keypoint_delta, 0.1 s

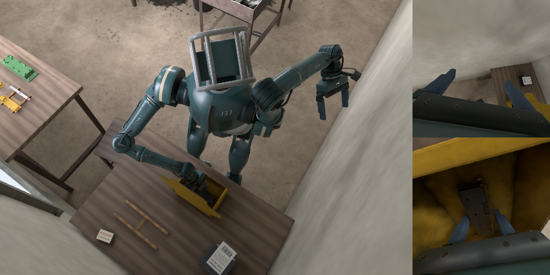R -57 1406 378, 27 94 -20, 56 1 83, 55. L 449 937 554, 24 76 -60, -83 -16 -53, 110. Base. Camera 2227, -2 90 43, 100 2 0

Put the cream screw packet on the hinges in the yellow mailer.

R500476500500499500500499500 L500500500 B500500500
